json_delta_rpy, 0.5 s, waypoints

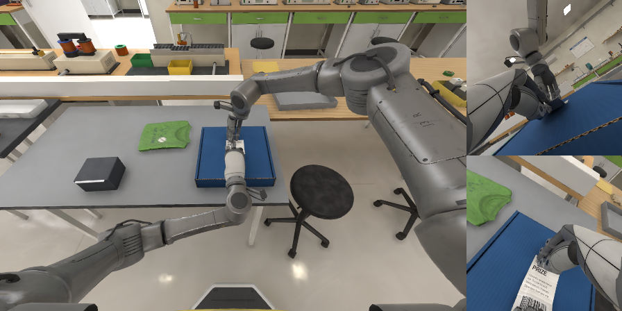R 703 12 83, -31 15 -94, 95 2 -31, 0, tips 18 47 134, 25 58 136, 6 54 135, -12 55 131. L 611 -10 88, 82 7 -57, -56 -7 -82, 0, tips 17 -44 134, 25 -55 136, 7 -57 135, -12 -53 130. Base. Head 0 49. Camera 135 0 624, 66 0 -75, 0 -100 0

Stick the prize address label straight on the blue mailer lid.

{"right": {"position": {"x": -1.9, "y": -0.2, "z": -1.9}, "rotation": {"roll": 0.0, "pitch": -4.0, "yaw": 0.0}, "thumb": {"thumb_x": 0.0, "thumb_y": 2.0, "thumb_z": -0.4}, "index": {"index_x": 0.0, "index_y": -2.3, "index_z": -0.9}, "middle": {"middle_x": -0.1, "middle_y": -1.4, "middle_z": -1.2}}, "left": {"position": {"x": -0.1, "y": 0.0, "z": 0.0}, "rotation": {"roll": 0.0, "pitch": -0.1, "yaw": 0.0}, "thumb": {"thumb_x": -3.0, "thumb_y": -14.1, "thumb_z": -5.1}, "index": {"index_x": -2.0, "index_y": 9.2, "index_z": -3.7}, "middle": {"middle_x": -0.7, "middle_y": 5.2, "middle_z": -2.7}, "ring": {"ring_x": 0.0, "ring_y": 0.5, "ring_z": -0.2}}, "base": {"forward": 0.1, "left": 0.0, "turn_left": 0.0}}
